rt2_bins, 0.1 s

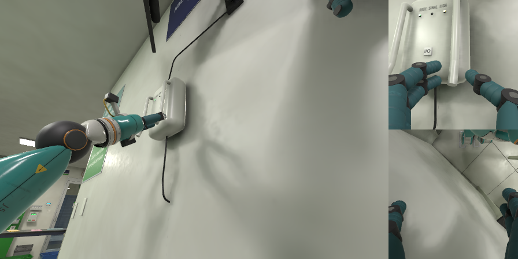R 262 -242 1370, 0 0 -100, 0 100 0, 126, tips 0 -75 146, 12 74 147, -12 74 147. L 578 116 1405, 68 -42 61, -52 -85 -1, 32, tips 0 25 145, 12 -24 146, -12 -24 146. Camera 176 0 1156, 88 0 47, 1 -100 0

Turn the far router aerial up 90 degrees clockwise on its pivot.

0 128 128 128 128 128 128 0 128 128 128 128 128 128 128 128 128 130 127 131 128 128 128 208 128 127 128 128 129 128 128 129 128
